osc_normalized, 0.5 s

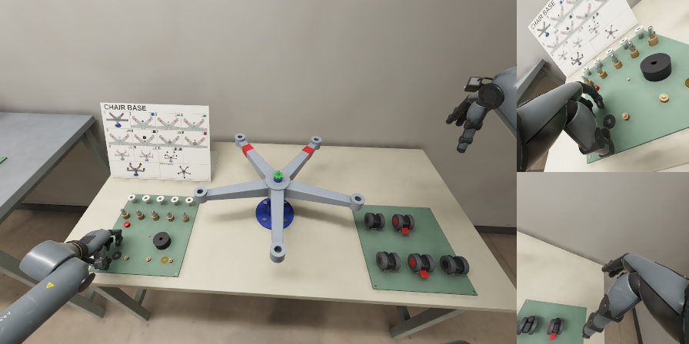R 499 -577 371, 0 -1 -100, 82 -57 0, 96, tips 17 -13 122, 29 106 123, 6 107 125, -18 107 121. L 524 374 17, 1 -1 -100, -100 8 -1, 22, tips 17 -19 108, 26 -73 109, 6 -43 75, -13 -40 67. Base. Head -10 46. Camera 129 -14 711, 69 -12 -72, -18 -98 0

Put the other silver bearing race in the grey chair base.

[0.000, 0.000, 0.000, 0.000, 0.000, 0.000, -1.00, 0.000, 0.000, 0.000, 0.000, 0.000, 0.000, 0.000, 0.000, 0.000, 0.000, 0.000, 0.000, 0.002, 0.000, -0.114, 0.014, -0.001, 0.001, 0.52, 0.000, 0.000, 0.000, 0.000, 0.000, 0.000, 0.000, 0.000, 0.000, 0.000, 0.000, 0.000, 0.000, 0.000, 0.000, 0.000, 0.000]
